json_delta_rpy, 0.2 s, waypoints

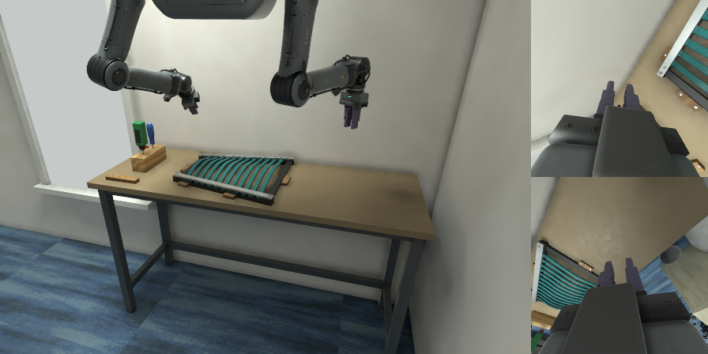R 301 -392 286, 0 0 -100, -61 -79 0, 23. L 422 324 266, 70 13 -70, -66 -25 -71, 21. Base. Camera -970 -414 641, 87 25 -42, 27 -96 0

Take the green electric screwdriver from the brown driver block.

{"right": {"position": {"x": 0.1, "y": 0.1, "z": 0.1}, "rotation": {"roll": -0.1, "pitch": -0.1, "yaw": 0.1}}, "left": {"position": {"x": -23.9, "y": 37.7, "z": -1.7}, "rotation": {"roll": -4.9, "pitch": 6.0, "yaw": 13.2}}, "base": {"forward": -0.1, "left": -0.1, "turn_left": 0.0}}
